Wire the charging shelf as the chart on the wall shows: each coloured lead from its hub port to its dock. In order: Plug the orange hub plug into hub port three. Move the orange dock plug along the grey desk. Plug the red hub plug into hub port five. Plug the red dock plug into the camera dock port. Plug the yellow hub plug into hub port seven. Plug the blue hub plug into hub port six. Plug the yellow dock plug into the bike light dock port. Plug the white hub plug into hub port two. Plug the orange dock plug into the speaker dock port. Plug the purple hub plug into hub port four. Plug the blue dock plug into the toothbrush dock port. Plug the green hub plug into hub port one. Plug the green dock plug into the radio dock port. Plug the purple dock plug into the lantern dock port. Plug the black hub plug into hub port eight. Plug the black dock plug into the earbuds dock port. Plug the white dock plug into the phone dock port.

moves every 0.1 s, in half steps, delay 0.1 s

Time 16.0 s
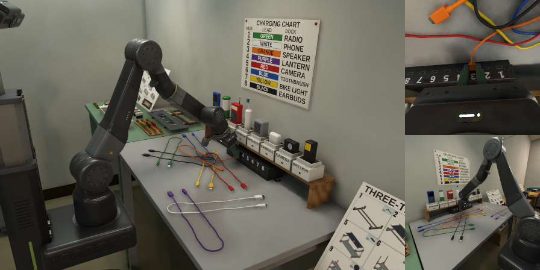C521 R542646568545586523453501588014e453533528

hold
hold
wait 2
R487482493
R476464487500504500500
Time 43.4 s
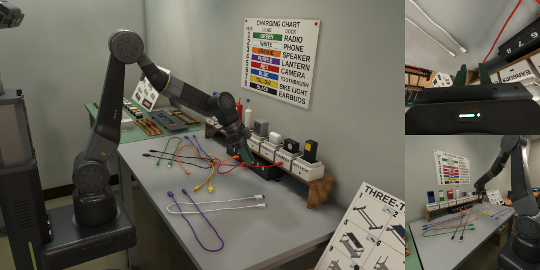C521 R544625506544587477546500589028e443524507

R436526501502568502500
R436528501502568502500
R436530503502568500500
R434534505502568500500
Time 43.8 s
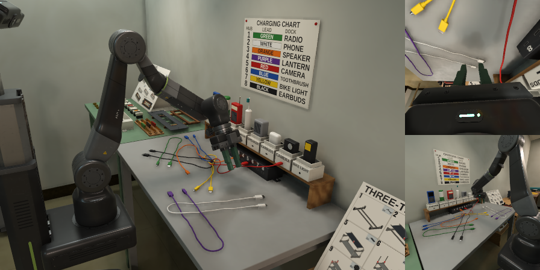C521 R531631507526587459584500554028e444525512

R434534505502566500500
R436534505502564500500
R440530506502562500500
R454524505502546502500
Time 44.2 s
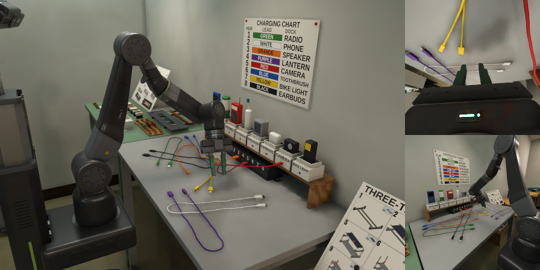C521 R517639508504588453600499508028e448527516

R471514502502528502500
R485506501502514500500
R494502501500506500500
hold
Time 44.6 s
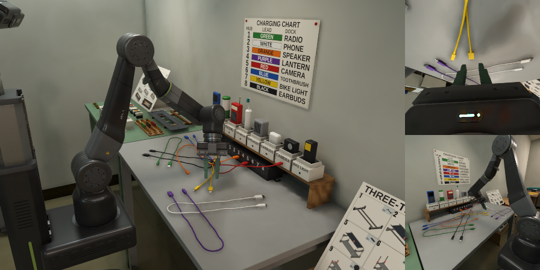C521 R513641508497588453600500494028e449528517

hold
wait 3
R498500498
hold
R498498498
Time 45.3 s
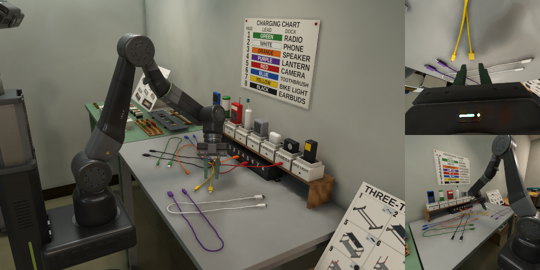C521 R513641508497588453600500494028e449528517

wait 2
R498512498
R497524495
R497534495
R498538498
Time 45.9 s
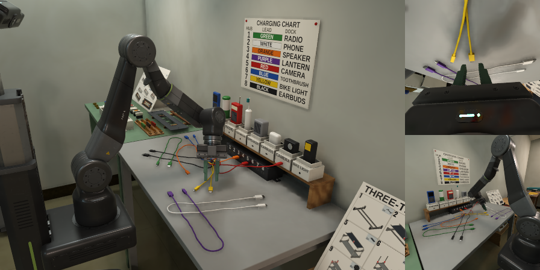C521 R513645507497588453600500494028e452529518

R498532498
R498520500
R498508500
R498502500
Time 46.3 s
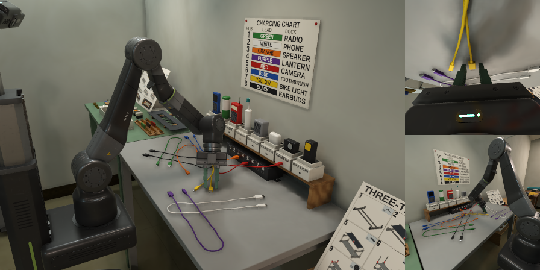C521 R513651507497588453600500494028e455531519

hold
R498500500500502500472
hold
hold
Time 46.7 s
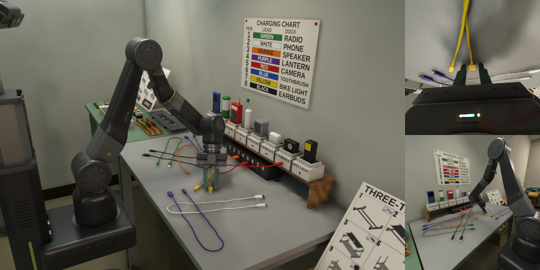C521 R513651507496588453600500493028e455531520

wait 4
R498498500
hold
hold
R498476500
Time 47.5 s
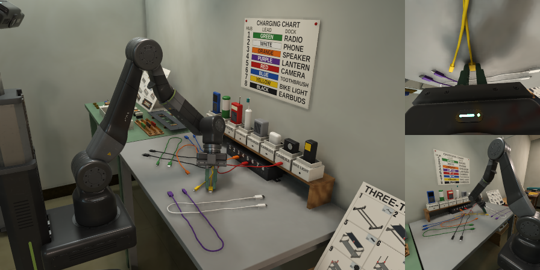C521 R513651507496588453600500493014e455531520

R500450500500496500500
R509436504500482500500
R522436511498466500500
R533452517498452500500
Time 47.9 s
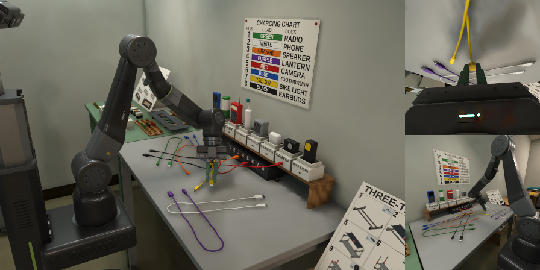C521 R514641508501588453600500503014e447527516

R538472522498442500500
R540480523498438500500
R542480523498436498500
R542482525500436498500
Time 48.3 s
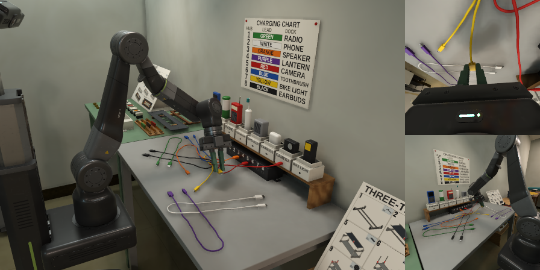C521 R523634513521587456589501545014e443525515

R539482527500436498500
R539480527498436498500
R539480527498436498500
R539482529500438498500
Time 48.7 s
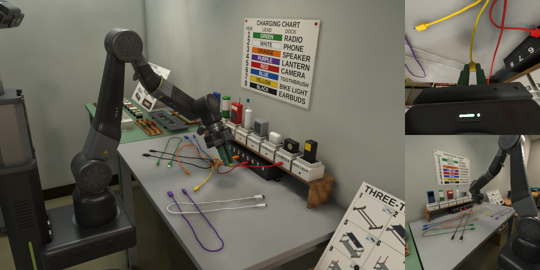C521 R532630519540587471557501582014e440524512

R537482530500438498500
R537482530500436498500
R535486528500438498500
R533500527500440498500
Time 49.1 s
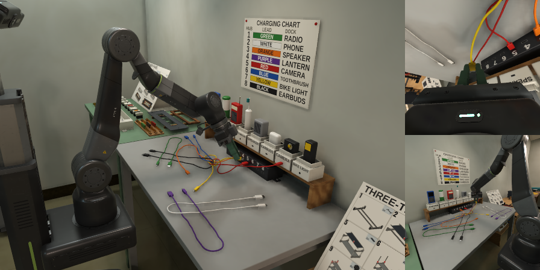C521 R541627526550586493513500599014e439523509

R532514525498442498500
R532524525498444498500
R528534524500448498500
R525544519500458498500
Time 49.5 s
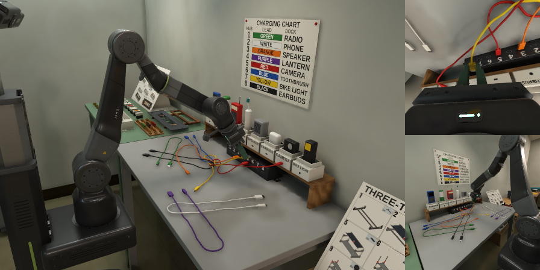C521 R548631531550585515470501596014e447526510

R521552515500470500500
R516550511500484500500
R511546508
R505536505
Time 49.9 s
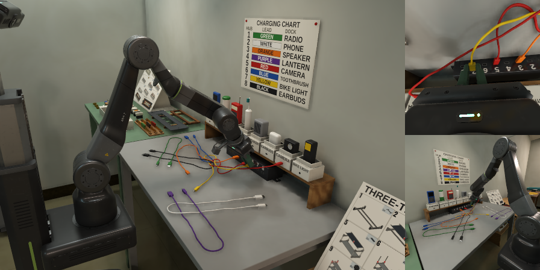C521 R553642534546585524453500588014e457531512

R504526503
R502512500
R500502500
hold
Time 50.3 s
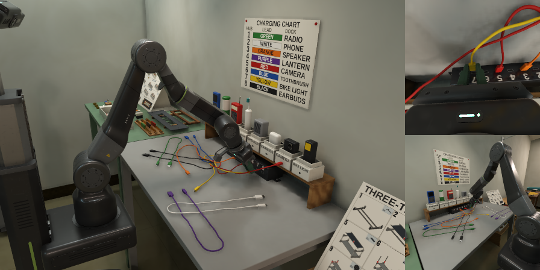C521 R554647535547585524453500588014e460532513

hold
R504498503501500496500
R511500506503500495500
R511500508503500496500
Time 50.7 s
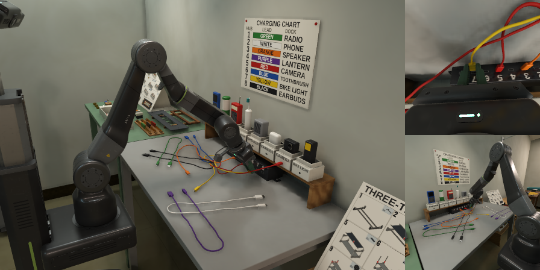C521 R555647536548584525453500589014e460533514

R509498506
R509498506
R513498507
R515498507
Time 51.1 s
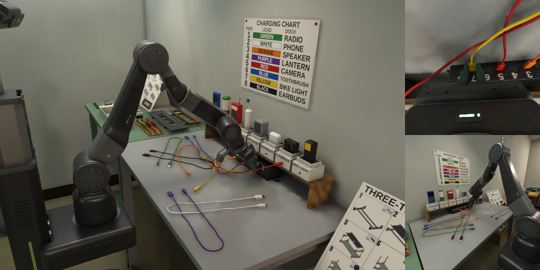C521 R557647537548584525453500588014e462534514

R518498510
R517498508
R517498508
hold
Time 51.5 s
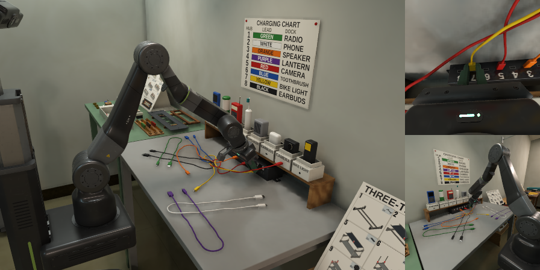C521 R558647537547585525453500588014e462534515

hold
hold
R506498501
R500498500
R498498500
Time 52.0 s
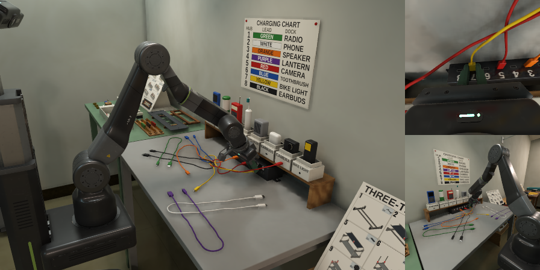C521 R558647538548584525453500588014e462534515

R496498497
hold
hold
R498498500
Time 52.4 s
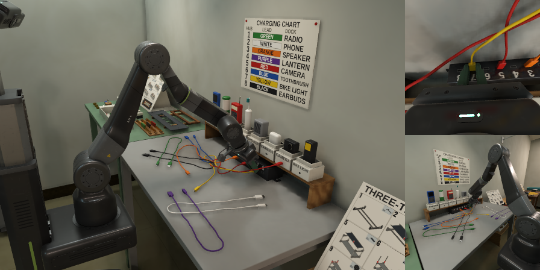C521 R558647538549584525453500588014e462534515

R500498500500500500510
hold
hold
hold
hold
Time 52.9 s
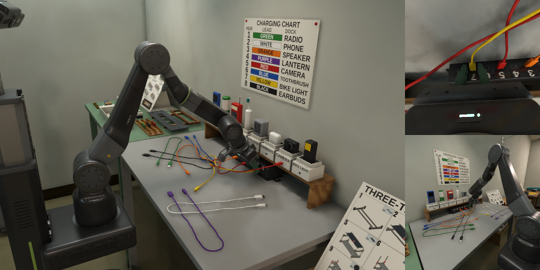C521 R558647537549584525453500588024e462534515

hold
R485480495
R470462496500498500503
R454460527500484500500
R444474564498470500500
R439484585498464502500
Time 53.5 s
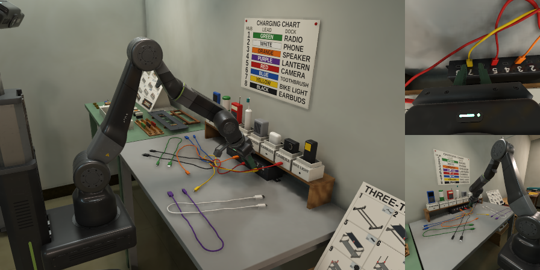C521 R551640541546584529446501584027e453529514

R438488593499460504500
R437490595500460502500
R438492593500460502500
R438492593500458502500
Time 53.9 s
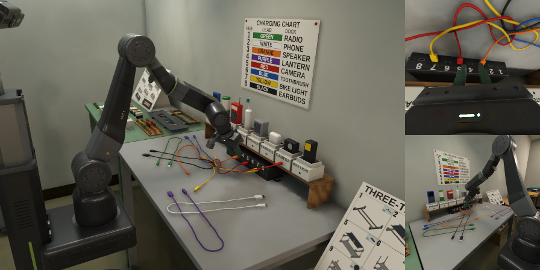C521 R537638561535585540424501565027e448528518

R438492593500458502500
R438494593498460502500
R438496593498460502500
R438498591500460502500
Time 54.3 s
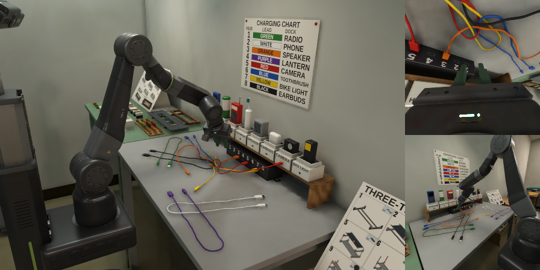C521 R524637582521586547408501539027e446528524

R438500591500460502500
R438502591498460502500
R437504589498460502500
R437506589500460502500
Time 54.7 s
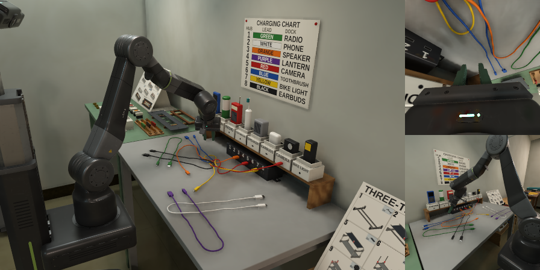C521 R510638602505587549400501509027e445531532

R439506587500460500500
R439508587498462500500
R439508587498462500500
R439508585500462500500
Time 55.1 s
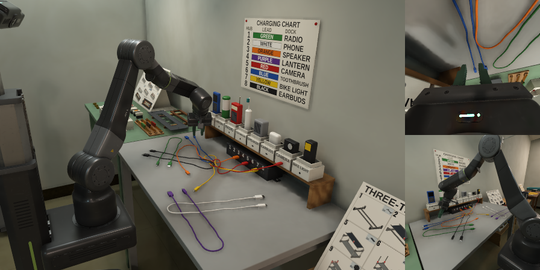C521 R497639622491588547402500480027e445536544

R445506578500464500500
R460504555500474500500
R475502532500484500500
R487498514500492500500
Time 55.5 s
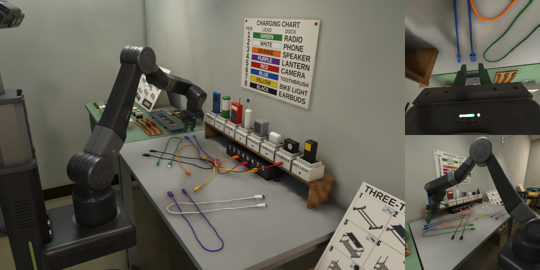C521 R487641637480588542409500458027e444541552

R497498505
R500498500
hold
hold
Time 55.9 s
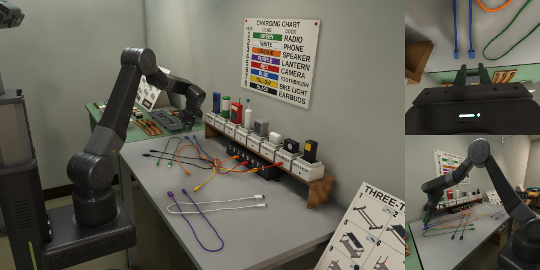C521 R486641639480588542410500456027e444542553

R498498498
hold
hold
R499496496
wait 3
R500510498
R501524496500502500500
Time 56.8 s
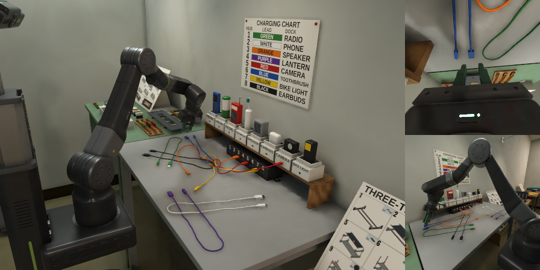C521 R486641639480588542410500456027e444542553

R501536496500504502500
R501538494500504500500
R501530496
R500518498
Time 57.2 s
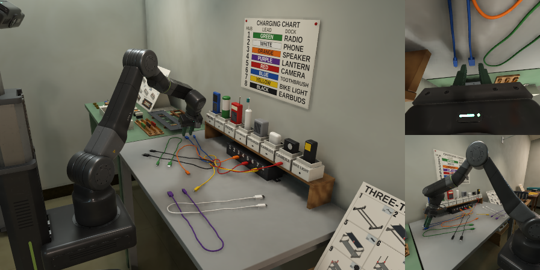C521 R486649638480588542409500458027e446544556

R500508498
hold
R498498498
R498498498502500500472
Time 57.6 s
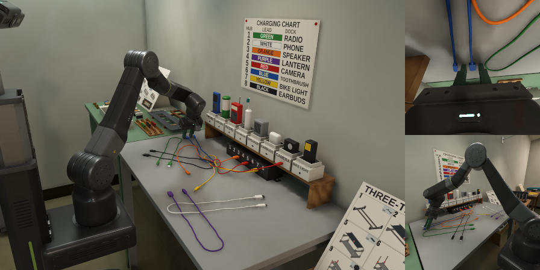C521 R486651638480588542409500458027e446545556

hold
hold
hold
hold
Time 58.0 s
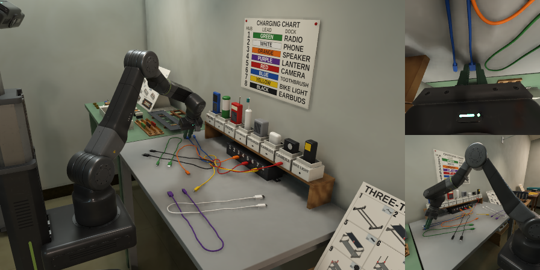C521 R486651638480588543409500458015e446545556

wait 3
R498474498
R500448492500502500500
R503434466500512500500
R507436436500522500500
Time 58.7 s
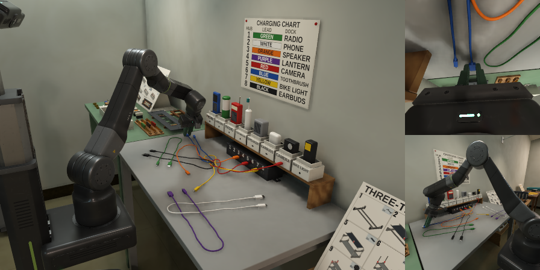C521 R486644637481588543409500460015e444540551

R510448414500528500500
R510464402500532500500
R511472396500534500500
R514472395500536500500
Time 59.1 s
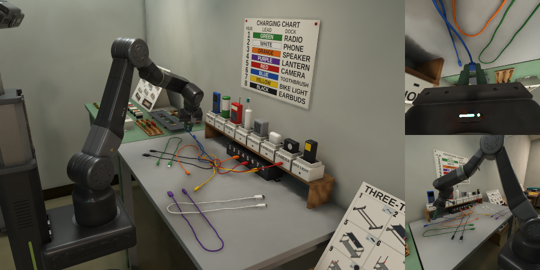C521 R488634618491588547402500481015e437529534

R520474394500538500500
R524478395500538500500
R528482395500538500500
R534486395498540500500
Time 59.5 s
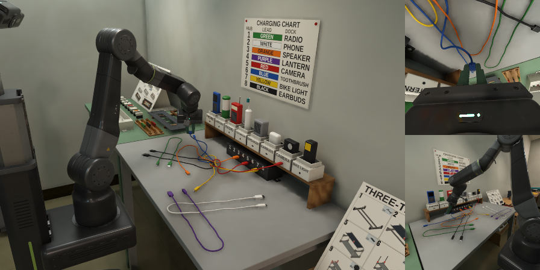C521 R493629595505587548400500510015e430523518

R542492398498542500500
R547494400500542500500
R551498400500544500500
R553498401500544500500
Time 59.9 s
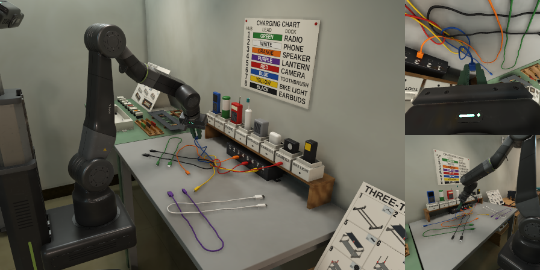C521 R503627572519587545408499540015e426520509

R553500401498544498500
R554500399498544498500
R557500402500544500500
R562502409500542500500
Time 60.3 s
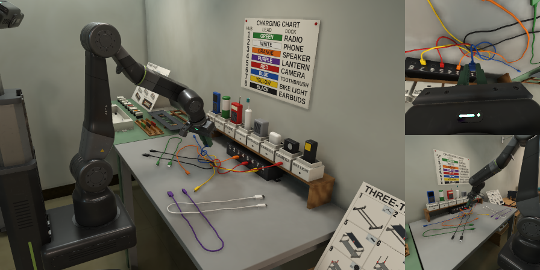C521 R514627550533587536427499568015e426520504

R578512439498536498500
R594520471498528498500
R599524496498522500500
R593526507498518500500
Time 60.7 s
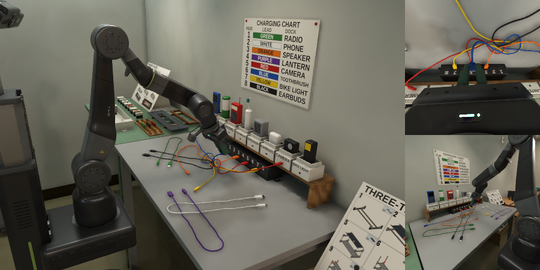C521 R532630539541587527446500584015e439523509

R575534512500512498500
R557540510500508498500
R537544510
R521546508
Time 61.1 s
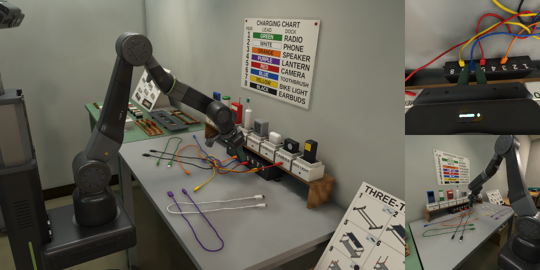C521 R547638541543587523453500588015e452529514

R511540506
R505528503
R502514502
hold
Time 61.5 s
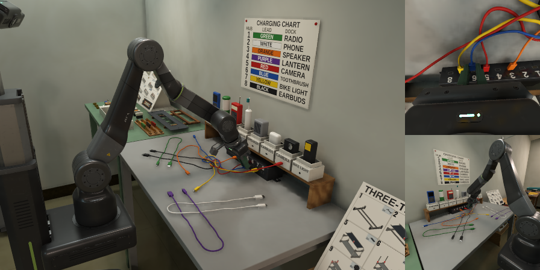C521 R550646542544587523453500588015e457532517

hold
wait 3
R498498502
hold
hold
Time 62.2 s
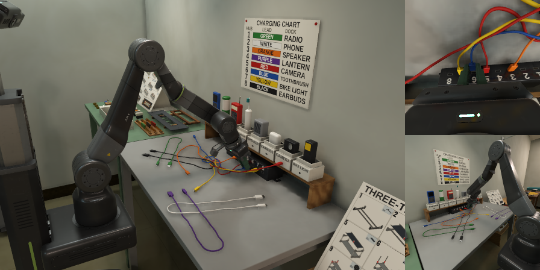C521 R550646543544587523453500588015e457532517

hold
R504498503
R509500504
R511500506
R509498506
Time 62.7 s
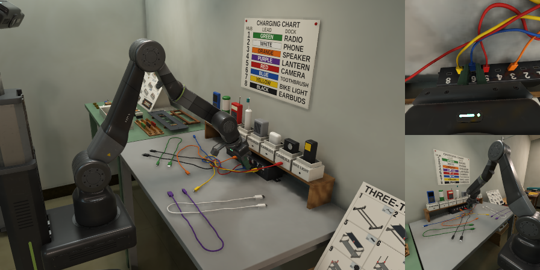C521 R551646544544587523453500588015e459533517

R509498506500502498500
R513498507
R517498508
R518498510
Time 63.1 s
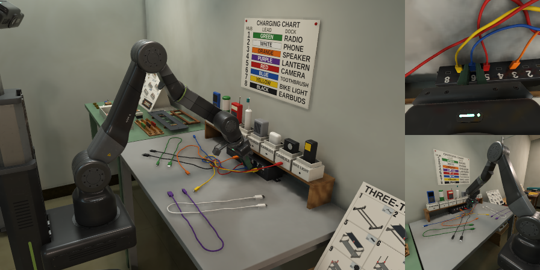C521 R553646544543587522454500589015e460533518

hold
hold
hold
R505498503
R502498500
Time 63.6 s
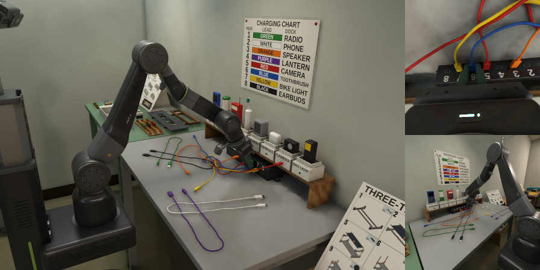C521 R554646545543587522454500589015e460534518

R498498500
R498498500
R498498500
hold
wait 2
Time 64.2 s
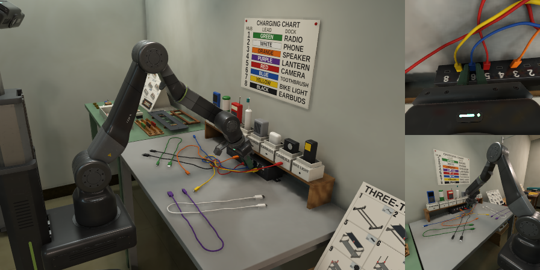C521 R554646545544587523454500589015e460533518

R500498500500498500510
hold
hold
hold
hold
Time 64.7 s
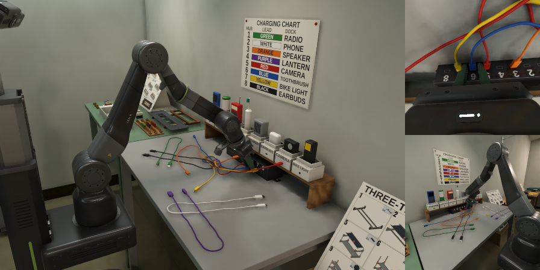C521 R554646545544587523453500588025e460534518

hold
R487478493500502500500
R473456484500506500497
R462440476500526500500
R459434471500550500500
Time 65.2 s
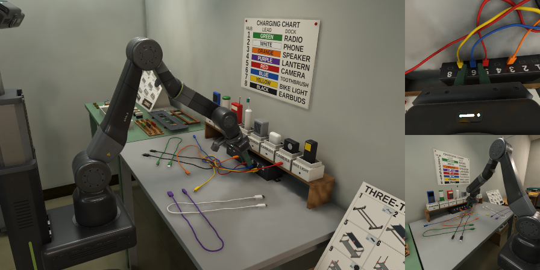C521 R549638542546587519461500592025e452529515

R457436469500562500500
R458448465500566500500
R458468465500568500500
R458484465500568500500
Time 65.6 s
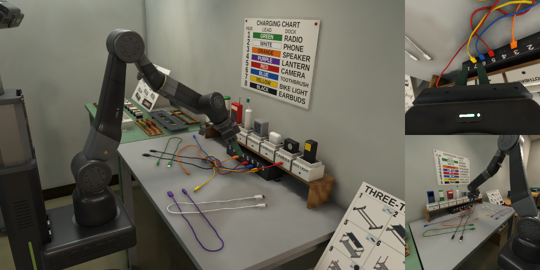C521 R540627534549587495509500600022e440524513

R458502465500568500500
R458512465502568500500
R456518464502568502500
R454518466500568502500
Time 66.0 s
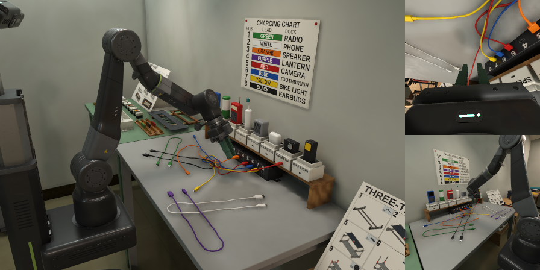C521 R531629527540587472557500582022e439524514

R454518468500568500500
R454518468502568500500
R454516468502568500500
R454516468500568500500
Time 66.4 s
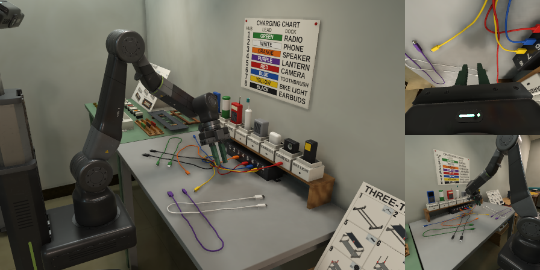C521 R521633520521588457590499543022e442525517

R451518469500568502500
R451518471502568502500
R453516472502568500500
R452516474500566500500
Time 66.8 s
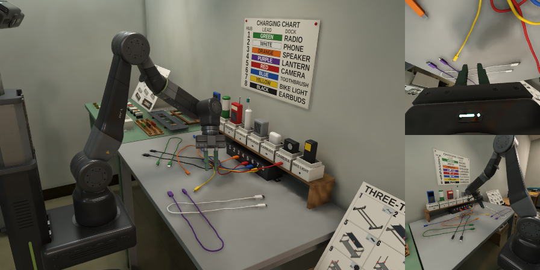C521 R511637513497588453600500493022e446527517

R454516474500566500500
R456516477500562500500
R467510483500546500500
R479506492500528500500
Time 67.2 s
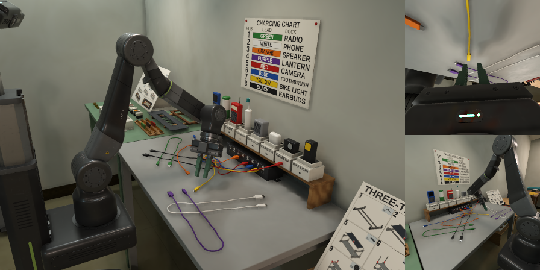C521 R502641508477588459587500451022e449528516

R489502496500514500500
hold
hold
R498500500500500500500
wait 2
R498510500502502500500
